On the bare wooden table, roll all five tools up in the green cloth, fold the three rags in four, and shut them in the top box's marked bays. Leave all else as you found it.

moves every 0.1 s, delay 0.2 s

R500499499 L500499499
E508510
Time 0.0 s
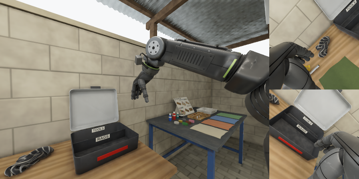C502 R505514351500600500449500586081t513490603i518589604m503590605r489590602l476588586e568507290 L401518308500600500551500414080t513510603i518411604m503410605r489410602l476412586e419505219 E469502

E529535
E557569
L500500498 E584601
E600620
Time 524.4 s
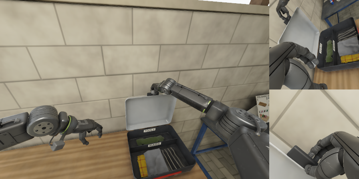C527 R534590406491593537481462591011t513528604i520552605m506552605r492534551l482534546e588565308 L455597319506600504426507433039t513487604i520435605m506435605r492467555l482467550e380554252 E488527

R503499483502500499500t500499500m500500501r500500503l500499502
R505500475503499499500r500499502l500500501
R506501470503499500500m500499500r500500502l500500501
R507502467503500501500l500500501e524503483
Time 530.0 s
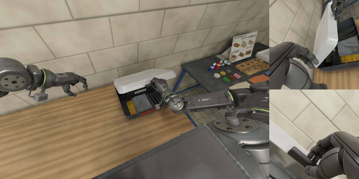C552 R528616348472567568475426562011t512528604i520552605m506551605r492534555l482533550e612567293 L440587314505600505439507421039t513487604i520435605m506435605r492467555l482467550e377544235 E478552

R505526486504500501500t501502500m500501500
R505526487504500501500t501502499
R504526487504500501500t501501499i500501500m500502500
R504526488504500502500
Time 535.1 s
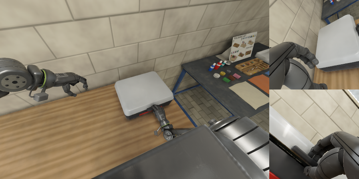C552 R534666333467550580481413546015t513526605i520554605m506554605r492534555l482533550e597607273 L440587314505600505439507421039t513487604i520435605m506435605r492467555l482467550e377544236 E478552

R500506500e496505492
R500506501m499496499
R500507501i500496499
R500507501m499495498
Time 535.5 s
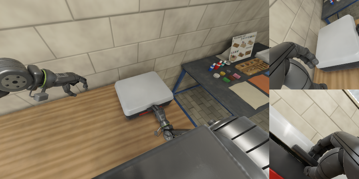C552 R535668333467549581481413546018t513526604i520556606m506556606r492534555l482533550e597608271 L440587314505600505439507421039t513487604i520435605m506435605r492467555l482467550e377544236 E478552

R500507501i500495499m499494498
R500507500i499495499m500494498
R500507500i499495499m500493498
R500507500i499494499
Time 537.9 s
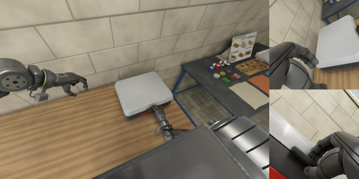C552 R535668334467550580482413546014t513526605i520551605m506553605r492534555l482533550e596609270 L440587314505600505439507421039t513487604i520435605m506435605r492467555l482467550e377544236 E478552

R501506499i499492497
R501505499
Ri499493498
R501504499m499486494
hold
R501503499i499494498m498487494
R501503498
R502502498i499495498
R502502498i499496499
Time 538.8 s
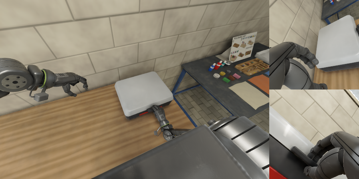C552 R535668334467550580481413546013t513526605i520551605m505552605r492534555l482533550e596609270 L440587314505600505439507421039t513487604i520435605m506435605r492467555l482467550e377544236 E478552

R502502498m501489495
R502501498i499497499m501490495
hold
Ri500498500m500491496
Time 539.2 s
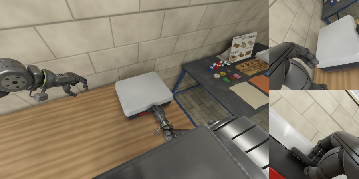C552 R535668333467550580481414547013t513525605i519550605m503551605r492534555l482533550e597608270 L440587314505600505439507421039t513487604i520435605m506435605r492467555l482467550e377544236 E478552

R501500498i500499500m500492496
Rm500493497
R501500498500499500500i500500499
Ri500501500m501495498
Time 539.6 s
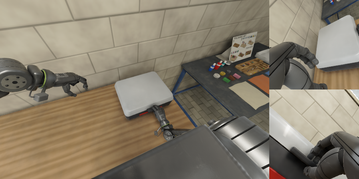C552 R535668333467551580481414547012t513525605i519550605m504550604r492534555l482533550e597608270 L440587314505600505439507421039t513487604i520435605m506435605r492467555l482467550e377544235 E478552

hold
Ri501502500m501496498
R500500498i501502501m500497499
Rt500502499m500498499
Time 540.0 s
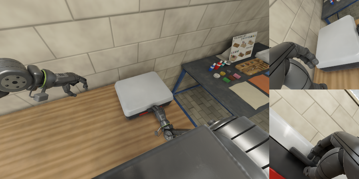C552 R535668333467550580481414547013t513525605i519551605m505549604r492534555l482533550e597608270 L440587314505600505439507421039t513487604i520435605m506435605r492467555l482467550e377544235 E478552

hold
Rm500499500
hold
R500499499m499500500
R500498499t499502500m500501500
hold
R500498499m500502501
R500498499m500502501
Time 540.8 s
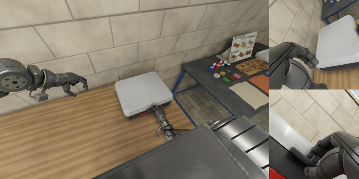C552 R535668333467551579480414547014t512525604i520553606m505550604r492534555l482533550e597608270 L440587314505600505439507421039t513487604i520435605m506435605r492467555l482467550e377544235 E478552

R500498499m500502501
R500497499
Rt500504499
Rt501505499
hold
Rt501506499
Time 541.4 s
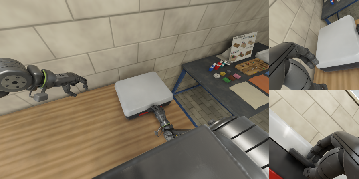C552 R535667333467551579480414547017t512523605i520553606m505553605r492534555l482533550e598607269 L440587314505600505439507421039t513487604i520435605m506435605r492467555l482467550e377544235 E478552

Rt501507499
hold
Rt501508498
hold
Rt501509498
R501499497t501506498i500502500m500502500
R502502493500501500500
R504502486t501504498i500504500m500504500
R507501478499501499500t500500499i500506500m500506500
R510497473497501498500t500499499i500504500m500504500
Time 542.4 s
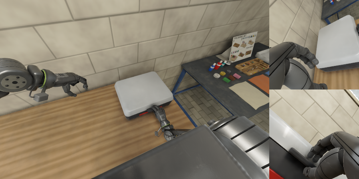C552 R535667332467551580481414547017t513525604i520555606m505555605r492534555l482533550e598607269 L440587314505600505439507421039t513487604i520435605m506435605r492467555l482467550e377544235 E478552

R511493473494500498500t499490501i500507500m500508500e518486488
R511488475492500497500t499493501i500502500m500503500
R512482478490500496500t500489501i500507500m500507500
R512476482489500495500t500495501i500502500m500501500
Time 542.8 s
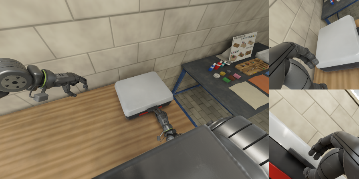C552 R538667324468555578479416550028t513521604i520561606m505562605r492534555l482533550e601605266 L440587314505600505439507421039t513487604i520435605m506435605r492467555l482467550e377544235 E478552

R511473487488500495500t500492500i500507500m500506500
R510471492488500495500t500497500i500502500m500502500
R508470495488500495500t500493500i500507500m500507500
R508469498488500496500t500497500i500502500m500502500
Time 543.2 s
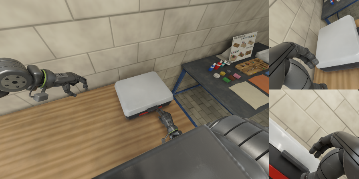C552 R542659319472566570475424561042t512512605i520567606m505567605r492534555l482533550e609595266 L440587314505600505439507421039t513487604i520435605m506435605r492467555l482467550e377544236 E478552

R507468500488500496500t500493500i500507500m500507500
R507470501489500496500t500497500i500503500m500503500
R505475501491499496500t500492500i500508500m500508500
R504482500493499497500t500492500i500507500m500507500
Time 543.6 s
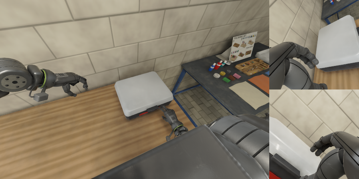C552 R545650318476576560472435571054t512506605i520573606m506573606r492534555l482533550e616582271 L440587314505600505439507421039t513487604i520435605m506435605r492467555l482467550e377544235 E478552

R502489500
hold
hold
hold
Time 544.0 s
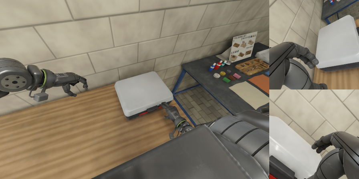C552 R546645318478581554469442575069t512498605i520580606m506580606r492534555l482533550e618571277 L440587314505600505439507421039t513487604i520435605m506435605r492467555l482467550e377544235 E478552

hold
hold
hold
R499500499
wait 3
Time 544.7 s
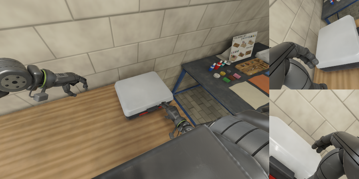C552 R546644318478581554469442575070t512498605i520580606m506580606r492534555l482533550e618571277 L440587314505600505439507421039t513487604i520435605m506435605r492467555l482467550e377544235 E478552

hold
hold
hold
hold
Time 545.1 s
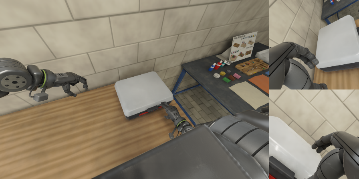C552 R546645318478581554469442575070t512498605i520580606m506580606r492534555l482533550e618571277 L440587314505600505439507421039t513487604i520435605m506435605r492467555l482467550e377544235 E478552

hold
hold
hold
hold
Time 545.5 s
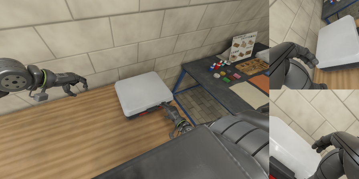C552 R546645318478581554469442575070t512498605i520580606m506580606r492534555l482533550e618571277 L440587314505600505439507421039t513487604i520435605m506435605r492467555l482467550e377544235 E478552

done
